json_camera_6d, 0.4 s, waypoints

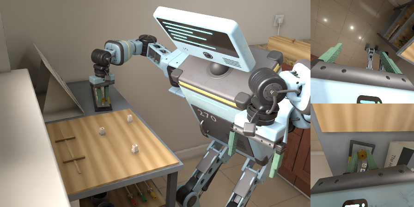R -255 -23 1502, -4 90 43, -77 24 -59, 25. L 248 148 795, -3 90 43, -68 -34 65, 110. Base. Camera 697, 3 -90 -43
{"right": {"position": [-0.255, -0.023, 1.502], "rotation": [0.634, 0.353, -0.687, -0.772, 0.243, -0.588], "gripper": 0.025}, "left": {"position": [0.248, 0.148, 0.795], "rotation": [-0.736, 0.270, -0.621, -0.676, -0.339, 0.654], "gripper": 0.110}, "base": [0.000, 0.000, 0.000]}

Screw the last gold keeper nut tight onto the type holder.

{"right": {"position": [-0.254, -0.016, 1.505], "rotation": [0.635, 0.353, -0.687, -0.772, 0.243, -0.588], "gripper": 0.000}, "left": {"position": [0.248, 0.148, 0.795], "rotation": [-0.736, 0.270, -0.621, -0.676, -0.339, 0.654], "gripper": 0.110}, "base": [0.000, 0.000, 0.000]}
